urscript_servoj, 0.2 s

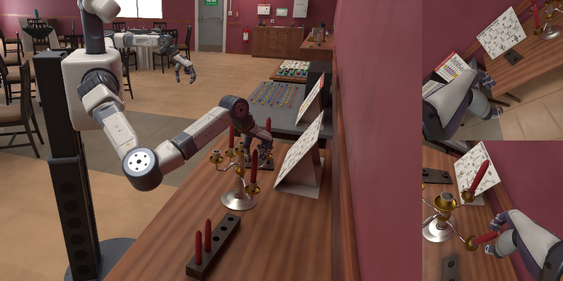R joints 36 56 -19 103 61 -79 8, 575 -360 280, 1 0 -100, 97 26 1, 37, tips 15 21 125, 24 73 125, 6 73 125, -10 40 66, -22 39 59. L joints 38 105 -32 120 106 -54 -4, 429 400 373, 0 0 -100, -91 42 0, 55, tips 15 -12 125, 24 -82 125, 6 -82 126, -10 -40 66, -21 -39 59. Torso joints 721. Base. Camera 223 -1291 769, 19 90 -40, 98 -20 2
servoj([0.6331, 0.9734, -0.3349, 1.7921, 1.0575, -1.3701, 0.1426]) # right
rq_move(157) # right
set_thumb([0.015, 0.021, 0.125]) # right
set_index([0.024, 0.073, 0.125]) # right
set_middle([0.006, 0.073, 0.125]) # right
set_ring([-0.010, 0.040, 0.066]) # right
set_little([-0.022, 0.039, 0.059]) # right
servoj([0.6711, 1.8253, -0.5611, 2.0932, 1.8509, -0.9352, -0.0781]) # left
rq_move(108) # left
set_thumb([0.015, -0.012, 0.125]) # left
set_index([0.024, -0.082, 0.125]) # left
set_middle([0.006, -0.082, 0.126]) # left
set_ring([-0.010, -0.040, 0.066]) # left
set_little([-0.021, -0.039, 0.059]) # left
set_torso([0.721])
set_base([0.000, 0.000, 0.0000])

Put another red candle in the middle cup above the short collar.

servoj([0.6887, 0.9742, -0.3347, 1.7935, 1.0771, -1.4223, 0.1488]) # right
set_middle([0.006, 0.074, 0.125]) # right
set_ring([-0.010, 0.040, 0.065]) # right
set_little([-0.021, 0.039, 0.060]) # right
set_little([-0.022, -0.039, 0.059]) # left
set_base([0.000, 0.000, -0.0003])
